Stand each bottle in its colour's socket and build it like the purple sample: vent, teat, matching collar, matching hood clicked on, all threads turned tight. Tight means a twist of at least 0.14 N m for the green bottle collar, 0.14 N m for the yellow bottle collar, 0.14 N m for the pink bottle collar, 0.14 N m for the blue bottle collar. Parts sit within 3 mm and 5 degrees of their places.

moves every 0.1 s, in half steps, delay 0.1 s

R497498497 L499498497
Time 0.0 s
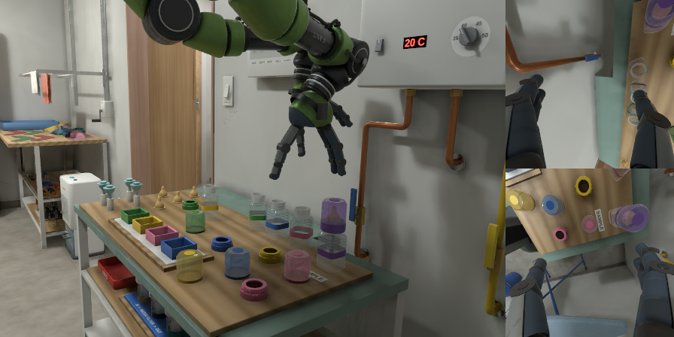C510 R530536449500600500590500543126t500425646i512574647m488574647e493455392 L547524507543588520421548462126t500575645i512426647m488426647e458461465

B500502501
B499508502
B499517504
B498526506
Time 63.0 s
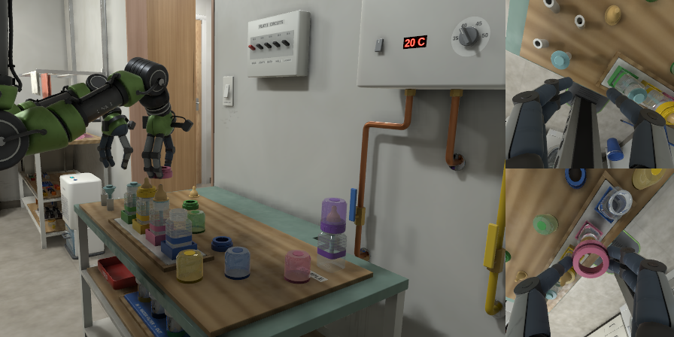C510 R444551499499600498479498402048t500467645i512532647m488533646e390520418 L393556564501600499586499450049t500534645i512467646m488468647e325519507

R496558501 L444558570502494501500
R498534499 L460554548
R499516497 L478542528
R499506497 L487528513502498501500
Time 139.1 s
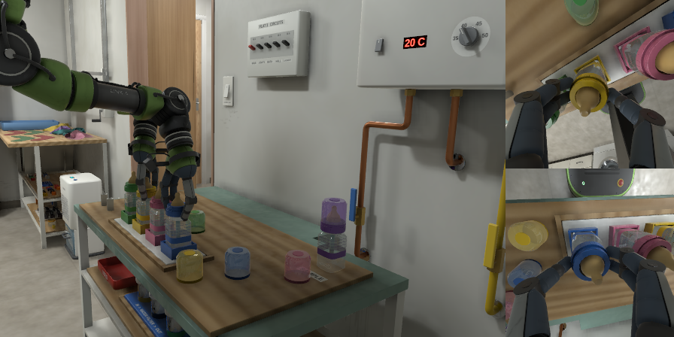C510 R459566478493599515456484588047t500467645i512531646m488532647e396485427 L430566519503600508479508402046t500532645i512469646m488468646e350484520

R494502500499650502500 L496502501501652503500
R494500500499650502500 L496502501501652503500
R496500501499648502500 L497502503501650503500
R495502502499648502500 L497502503501650503500
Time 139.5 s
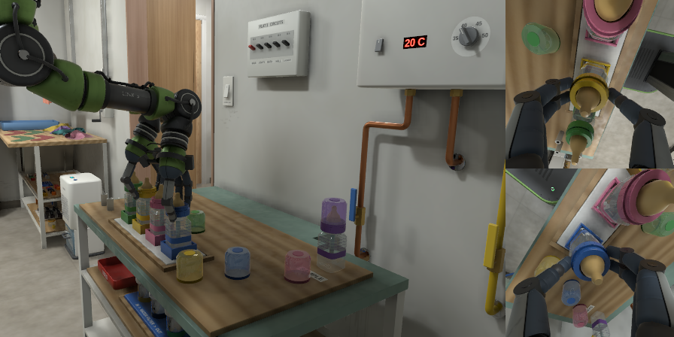C510 R459566478506599515536484592047t500468645i512531646m488532647e400485430 L430566519508600504414509450046t500532645i512469646m488468646e359482520

R495502502499648502500 L497502503501650503500
R495502502501650503500 L497502503504650501500
R497500503501650503500 L499502504504652501500
R497500503502650501500 L499502502504652499500
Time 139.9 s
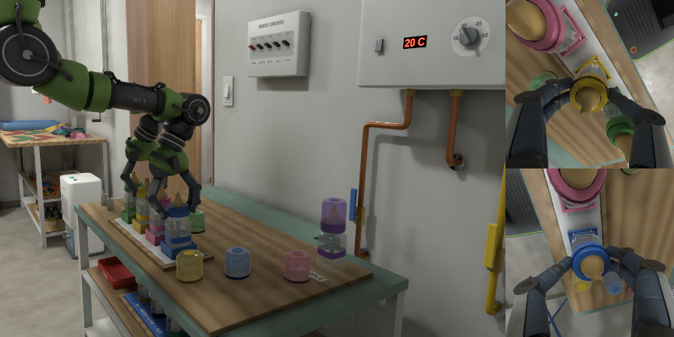C510 R459566478515599505592484537047t500468645i512531646m488532647e401485431 L430566520508600497405508529046t500532645i512469646m488468646e360481517

R499502504502650501500 L499502502503652499500
R499502504502650501500 L499502502503652499500
R499502504502650501500 L501502503503652499500
R501502504502650501500 L501502503503652499500
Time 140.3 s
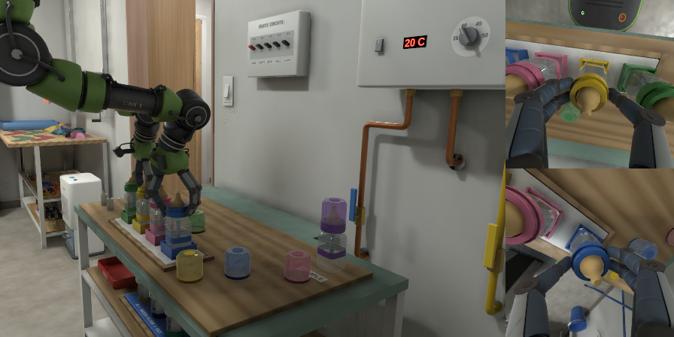C510 R459566479514599492589484458047t500468645i512531646m488532647e398485428 L430566520503600492458509590046t500532645i512469646m488468646e354483516

R501502503503650499500 L502502501503652499500
R501502503503650499500 L502502501503652497500
R502502501503650499500 L502502501503652497500
R502502501503648499500 L500502500501650496500
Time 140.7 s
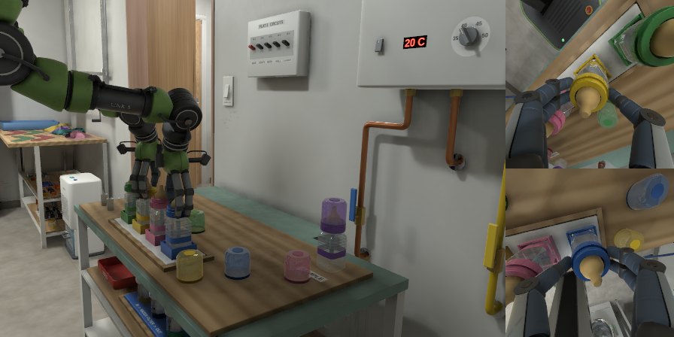C510 R459567479504599484529483406047t500468645i512531646m488532647e393485425 L430566520496600492538509592046t500532645i512469646m488468646e343485516

R502502501503644499500 L500502500501646496500
R502502501501630496500 L501502498501630496500
R502500501501610496500 L501502498501610496500
R500500500501582496500 L500502500501582496500
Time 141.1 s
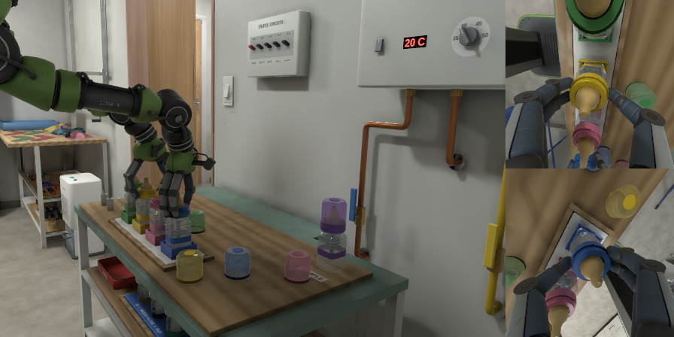C510 R459567479492599485458483411047t500468645i512531646m488532647e389485422 L430566520491600497590509542046t500532645i512469646m488468646e336485517

R500500500501556496500t500513498i500490499m500489498 L500502500499556496500t500487498i500510498m500511498
R500500500501532498500t500505499i500496499m500495499 L500500500499534497500t500495499i500504499m500505499
R500496500501516498500t500499500i500501500m500501500 L500496500t500501500i500499500m500499500
Rt500498500i500502500m500502500 Lt500502500i500498500m500498500
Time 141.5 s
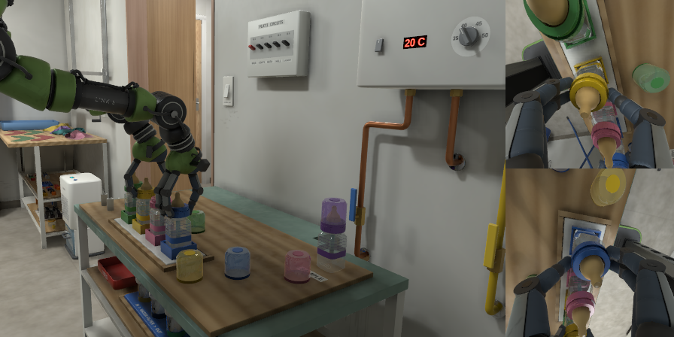C510 R459566479490599488437484424049t500467645i512532646m488533647e389485421 L430566520492600499598508518048t500533645i512468646m488467646e335485518

Rt500497500i500503500m500503500 L500496500501500498500t500503500i500497500m500497500
R498498499500480500500t500497500i500504500m500504500 L498498499501480498500t500504500i500496500m500496500
R496498499500452500500t500497500m500503500 L498498499500452500500
R496498499498416499500 L496498499500418500500
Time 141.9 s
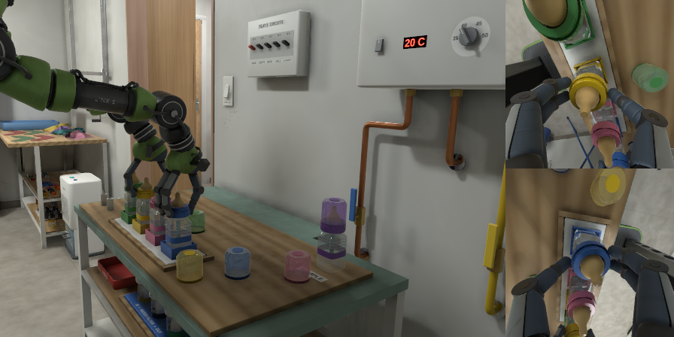C510 R459566479491599487444484419056t500464645i512535646m488537647e388485421 L430566520492600498596508526055t500537645i512464646m488464646e334485518

R496498501500388500500i500502500 L497498501500390500500i500498500
R496498501500370500500 L499498502501372498500
R497498503503362499500t500499501 L501500503501362498500t500501500
R497498503503358499500 L499498502503360499500t500501501
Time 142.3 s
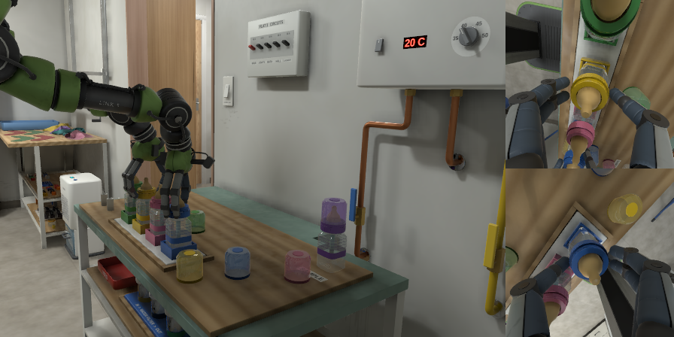C510 R459566479501599483505483402058t500462645i512537646m488537647e391485423 L430566520495600493561509579057t500537645i512463646m488463646e339485517

R496498501502358501500 L500498500503358499500
R496498499502358501500 L498498499502358501500
R496498499501358503500 L497498501502358501500
R496500499501358503500 L497498501502360501500
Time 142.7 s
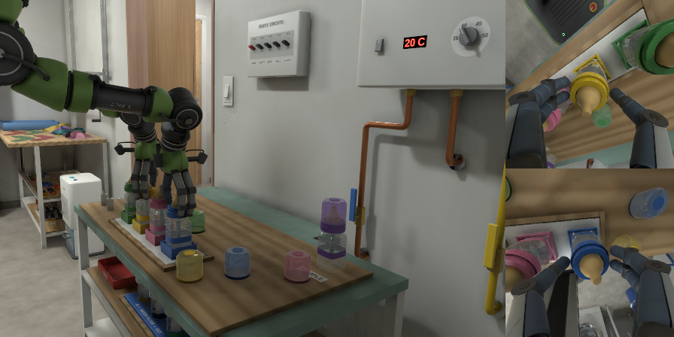C510 R459566479513599489573484434059t500462646i512537646m488537647e395485427 L430566520501600492488509599058t500538646i512463646m488463646e349484516

R496500499499358502500 L497498501501360503500
R496498499499358502500 L496498501499360502500
R497498497499358502500 L496498499499358502500
R497498497499358502500 L496498499499358502500
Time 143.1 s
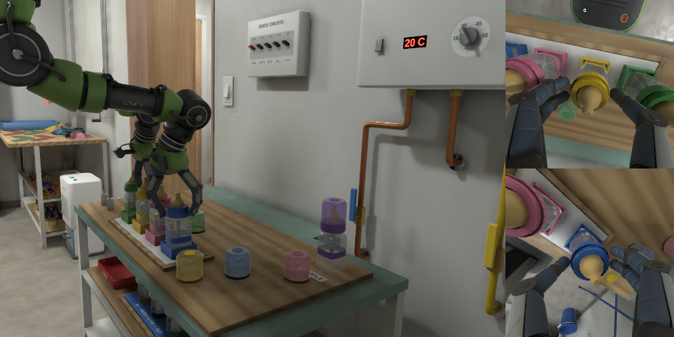C510 R459566478516599501599484506059t500462646i512537646m488537647e400485430 L430566520507600495421509561058t500538646i512463646m488463646e358482516

R497498497499358502500 L496498499501360503500
R497498497499358502500 L496498501501360503500
R499498497498358499500 L496498499499360502500
R499498497498358499500 L496498499499360502500
